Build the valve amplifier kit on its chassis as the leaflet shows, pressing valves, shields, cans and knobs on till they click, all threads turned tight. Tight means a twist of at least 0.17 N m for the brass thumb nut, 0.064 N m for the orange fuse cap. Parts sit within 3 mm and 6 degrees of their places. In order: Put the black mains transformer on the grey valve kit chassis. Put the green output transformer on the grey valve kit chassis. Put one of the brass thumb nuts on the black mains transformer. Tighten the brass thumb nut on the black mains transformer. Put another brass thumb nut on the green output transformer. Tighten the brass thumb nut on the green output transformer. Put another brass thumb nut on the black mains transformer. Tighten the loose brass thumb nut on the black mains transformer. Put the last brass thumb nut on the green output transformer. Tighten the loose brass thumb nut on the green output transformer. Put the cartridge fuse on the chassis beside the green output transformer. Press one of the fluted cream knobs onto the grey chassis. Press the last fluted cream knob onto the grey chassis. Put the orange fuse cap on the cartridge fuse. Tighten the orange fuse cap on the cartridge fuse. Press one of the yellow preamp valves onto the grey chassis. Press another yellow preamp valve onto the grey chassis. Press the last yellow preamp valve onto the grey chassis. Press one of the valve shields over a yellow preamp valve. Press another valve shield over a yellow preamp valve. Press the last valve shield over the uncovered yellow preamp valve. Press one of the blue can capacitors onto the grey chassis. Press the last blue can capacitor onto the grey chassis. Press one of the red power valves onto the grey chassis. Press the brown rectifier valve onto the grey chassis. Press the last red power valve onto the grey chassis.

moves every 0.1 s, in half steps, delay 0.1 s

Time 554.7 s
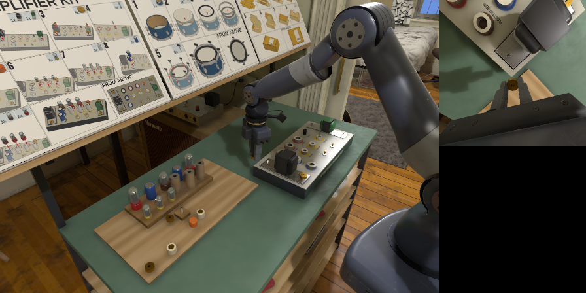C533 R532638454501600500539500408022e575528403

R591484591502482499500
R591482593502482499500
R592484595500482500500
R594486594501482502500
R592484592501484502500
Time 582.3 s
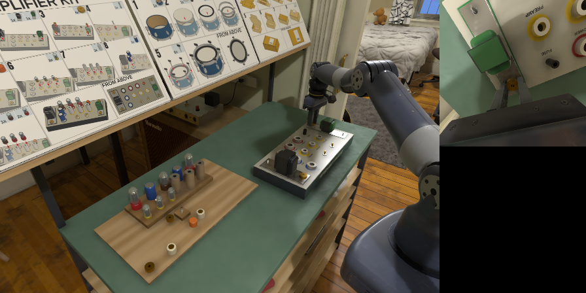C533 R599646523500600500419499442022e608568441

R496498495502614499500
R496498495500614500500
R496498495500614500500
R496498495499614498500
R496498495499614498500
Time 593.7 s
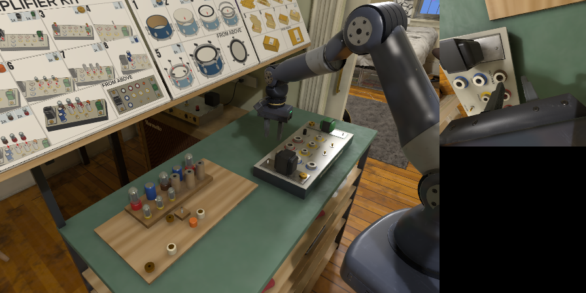C533 R545632470501600501414500552037e584529410

R410506395500464500500
R410508395498464501500
R411510397498466501500
R413512396498466501500
R414514394498466501500
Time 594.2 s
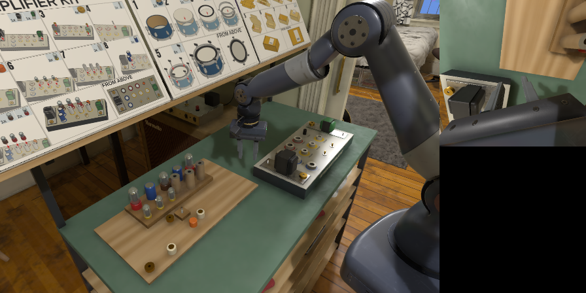C533 R520635442501600502402500520037e572526397

R416514393498466501500
R416516390500466500500
R416518390500466500500
R416518390498466501500
R419518390498468501500
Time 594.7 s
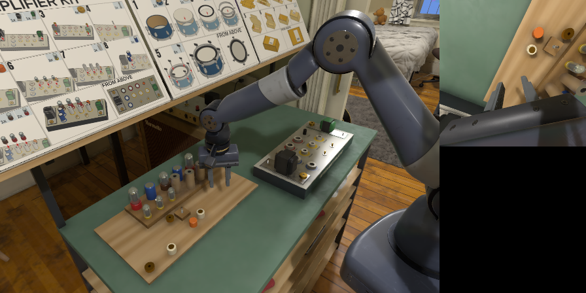C533 R496640413501600502401501488037e558530384

R422520391498468501500
R423522392498468501500
R422522391498468501500
R422524388498468501500
R426524392498468501500
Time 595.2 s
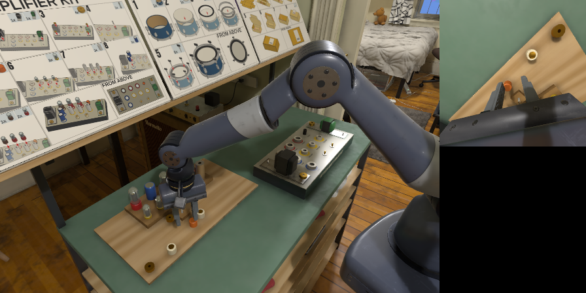C533 R474646383500600501409501459037e545539370

R428524391498468501500
R437520406498474501500
R453516428498480501500
R470510455498486501500
R488504479
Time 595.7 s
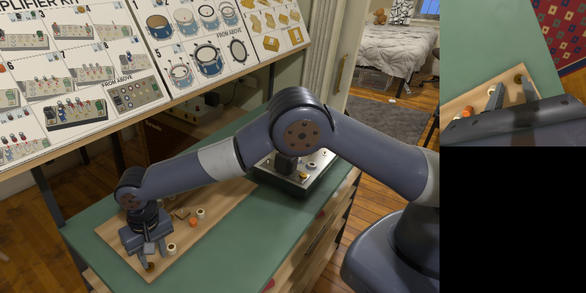C533 R457652358500600501421500438037e534555357

hold
hold
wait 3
R503496503
hold
hold
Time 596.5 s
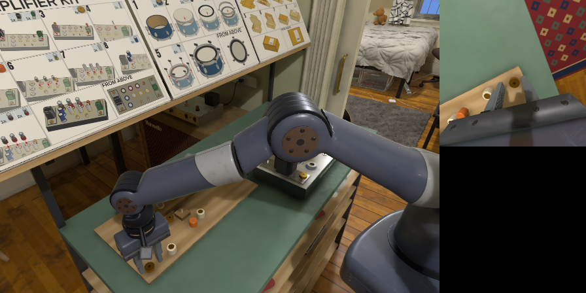C533 R456652357500600500422500437037e533557355

R503498500
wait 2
R497500503
R491506508
R494522508
R500536503500502500500
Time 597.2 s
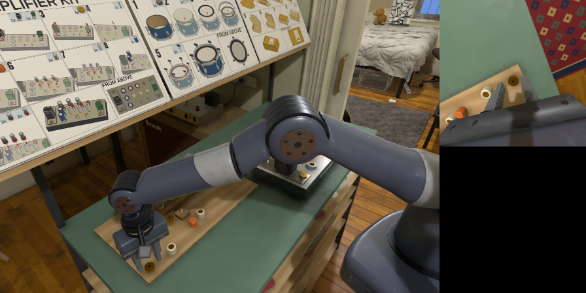C533 R455653358500600500422500437037e532559356

R502528499
R502508499500500500500
hold
hold
R503498500500500500475
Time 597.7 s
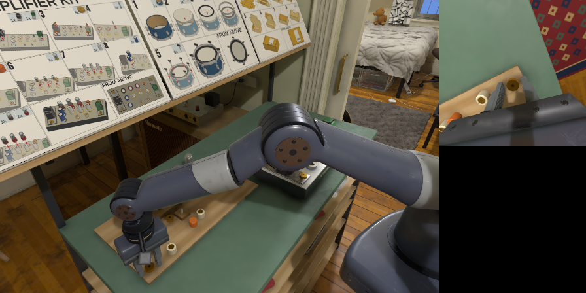C533 R455658358500600500422500438037e531562356

hold
hold
hold
hold
R503490500
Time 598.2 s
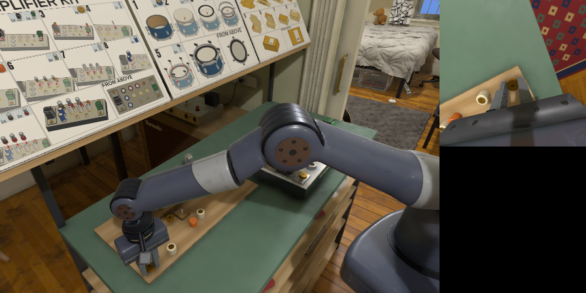C533 R455658358500600500422500438023e531562356

R503480500
R501472502
R503472500
R502480499
hold
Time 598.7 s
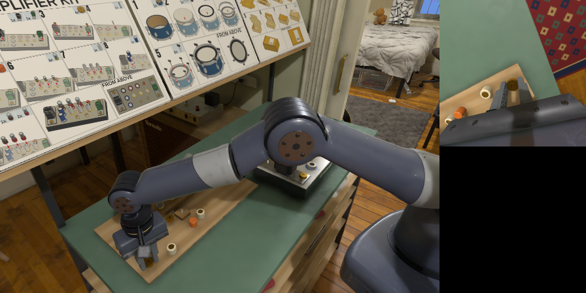C533 R455653358500600500422500438023e532560356

hold
hold
R514482514500498500500
R530466533500492500500
R547452557498480501500
R560450575500466500500
